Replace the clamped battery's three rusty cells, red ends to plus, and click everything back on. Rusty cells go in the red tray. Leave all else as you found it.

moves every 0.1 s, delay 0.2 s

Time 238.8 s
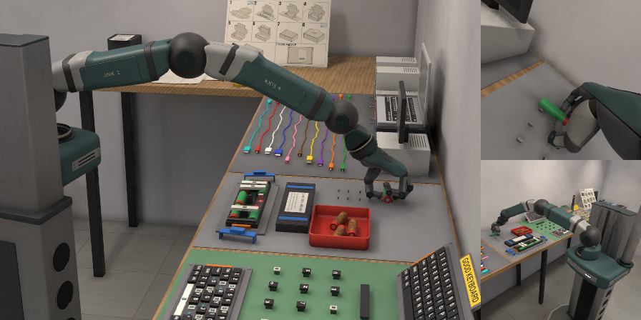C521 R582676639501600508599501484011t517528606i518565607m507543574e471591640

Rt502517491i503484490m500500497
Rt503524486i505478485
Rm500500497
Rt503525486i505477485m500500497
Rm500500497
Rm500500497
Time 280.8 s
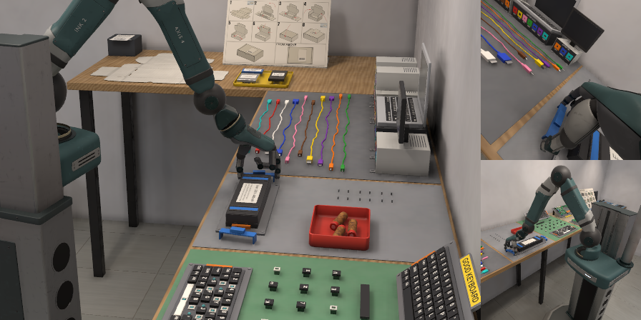C521 R509671670501599513600499500049t515503625i515591626m506543574e438543652

Rt501520500i502480500
R500496500t501521499i501480499m500500497
R500490500i501480499m500500497
R500480500m500500497
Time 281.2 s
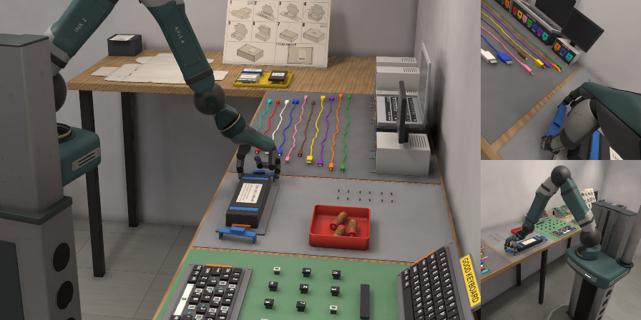C521 R509671670501599513600499500047t515504625i516589626m506543572e438543652

R500469499m500500497
R499468491500502502500
R497478478500505504500m500500497
R497489466499508505500
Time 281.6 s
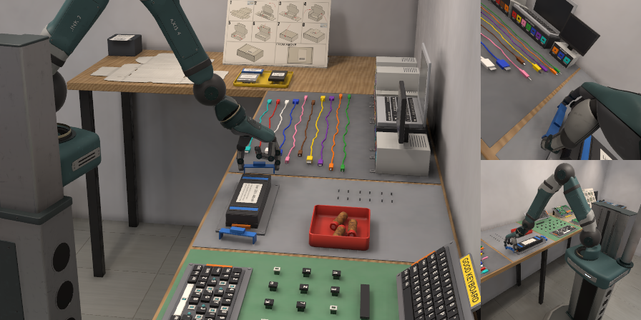C521 R509661669501599513600499499046t515505625i515589626m506544568e429537650

R496497458499509505500m500500497
R496502462499508505500
R497508474500506503500
R499509487500503502500t500520499m500501498
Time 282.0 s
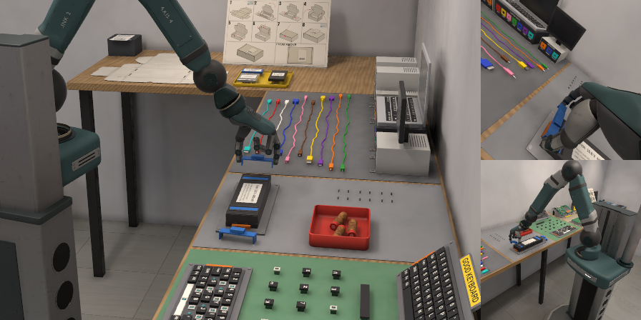C521 R508657656496599512599506488046t515505625i515589626m506544565e426535646

R500506495
hold
hold
hold
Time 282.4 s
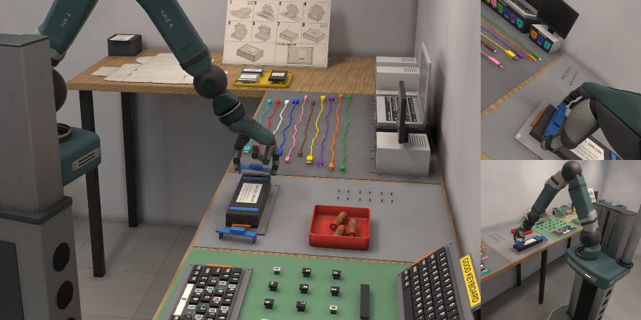C521 R507660651494599513598508485047t515505625i515589626m506544563e428536645

hold
R500502500500501500500
R501504500501501501500
R499504500
R497502501500501500500
